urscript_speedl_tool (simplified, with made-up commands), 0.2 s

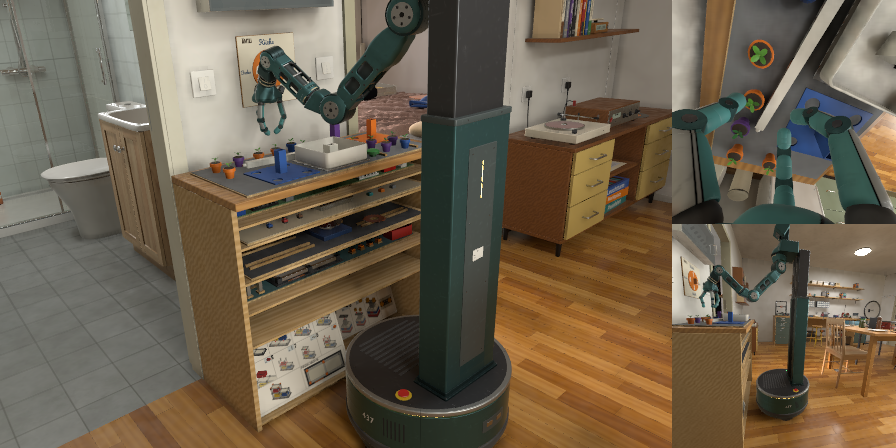R -236 364 1817, 2 100 -2, 55 -3 -83, 46, tips 0 -58 153, 15 9 153, -15 9 153. Base. Camera 1307, -2 37 93, 100 4 0

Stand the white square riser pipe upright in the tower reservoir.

speedl(in_tool([0.000, -0.002, 0.084, 0.00, 0.00, 0.00]), a=5)
rq_move(176)
set_thumb([0.000, 0.000, 0.000])
set_index([0.000, 0.000, 0.000])
set_middle([0.000, 0.000, 0.000])
set_base([0.000, 0.000, 0.00])
